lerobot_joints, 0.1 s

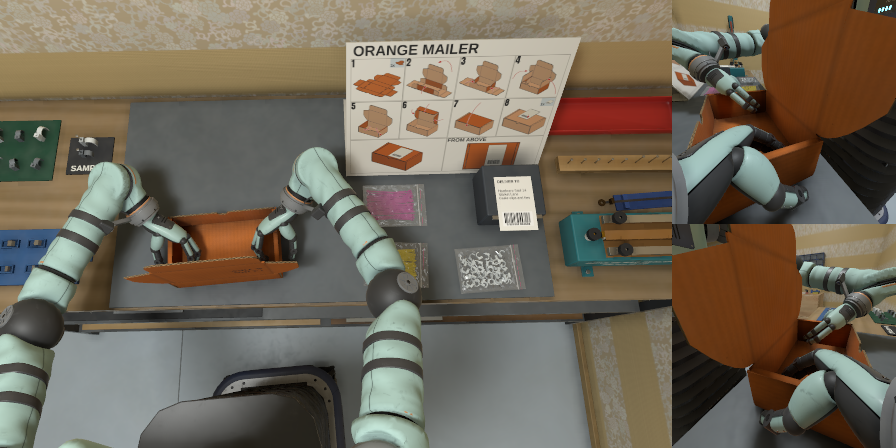R joints 59 26 -45 52 149 -124 -3, 443 -98 844, -71 -4 -71, -4 100 -2, 39, tips 13 14 104, 17 65 105, 4 66 105. L joints 60 23 -42 46 150 -133 0, 443 114 837, -72 10 -69, 9 99 6, 39, tips 13 -14 104, 18 -66 105, 3 -66 105. Torso joints 248. Base. Camera 222 -198 1808, 28 -2 -96, -9 -100 0
{"right_j1.pos": 59.5, "right_j2.pos": 25.7, "right_j3.pos": -45.0, "right_j4.pos": 51.5, "right_j5.pos": 149.5, "right_j6.pos": -124.1, "right_j7.pos": -2.9, "right_grip.pos": 49, "right_thumb_x.pos": 13.1, "right_thumb_y.pos": 13.6, "right_thumb_z.pos": 104.2, "right_index_x.pos": 17.2, "right_index_y.pos": 64.8, "right_index_z.pos": 105.0, "right_middle_x.pos": 3.7, "right_middle_y.pos": 65.8, "right_middle_z.pos": 105.0, "left_j1.pos": 60.1, "left_j2.pos": 23.3, "left_j3.pos": -42.3, "left_j4.pos": 45.9, "left_j5.pos": 150.0, "left_j6.pos": -133.3, "left_j7.pos": -0.2, "left_grip.pos": 49, "left_thumb_x.pos": 13.3, "left_thumb_y.pos": -13.7, "left_thumb_z.pos": 104.2, "left_index_x.pos": 17.6, "left_index_y.pos": -65.5, "left_index_z.pos": 105.3, "left_middle_x.pos": 3.2, "left_middle_y.pos": -66.0, "left_middle_z.pos": 105.2, "t1.pos": 247.7, "forward.pos": 0.0, "left.pos": 0.0, "turn_left.pos": 0.0}

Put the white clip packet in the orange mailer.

{"right_j1.pos": 59.1, "right_j2.pos": 26.0, "right_j3.pos": -45.0, "right_j4.pos": 52.4, "right_j5.pos": 149.4, "right_j6.pos": -123.9, "right_j7.pos": -2.6, "right_grip.pos": 49, "right_thumb_x.pos": 12.7, "right_thumb_y.pos": 13.2, "right_thumb_z.pos": 104.2, "right_index_x.pos": 17.1, "right_index_y.pos": 65.2, "right_index_z.pos": 104.9, "right_middle_x.pos": 3.7, "right_middle_y.pos": 66.5, "right_middle_z.pos": 104.5, "left_j1.pos": 60.0, "left_j2.pos": 23.4, "left_j3.pos": -42.4, "left_j4.pos": 46.0, "left_j5.pos": 150.1, "left_j6.pos": -133.3, "left_j7.pos": 0.0, "left_grip.pos": 49, "left_thumb_x.pos": 13.6, "left_thumb_y.pos": -13.5, "left_thumb_z.pos": 104.2, "left_index_x.pos": 17.4, "left_index_y.pos": -65.5, "left_index_z.pos": 104.6, "left_middle_x.pos": 3.3, "left_middle_y.pos": -66.3, "left_middle_z.pos": 105.0, "t1.pos": 247.7, "forward.pos": 0.1, "left.pos": 0.1, "turn_left.pos": 0.0}
